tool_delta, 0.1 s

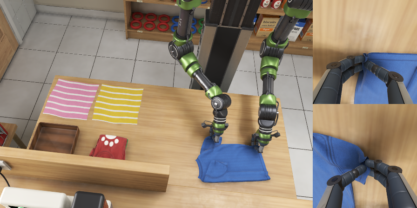R 352 1342 697, 0 100 0, -4 0 100, 0, tips 0 -5 139, 12 8 143, -12 7 143. L 566 1341 644, 0 100 0, 4 0 -100, 0, tips 0 7 140, 12 -11 143, -12 -10 143. Base. Camera 1356, 3 83 56, 100 -4 0

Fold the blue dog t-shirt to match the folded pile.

R500496500t500505498i500494498m500495498 L500504501500500500499t500490496i500509497m500509497 B500500500
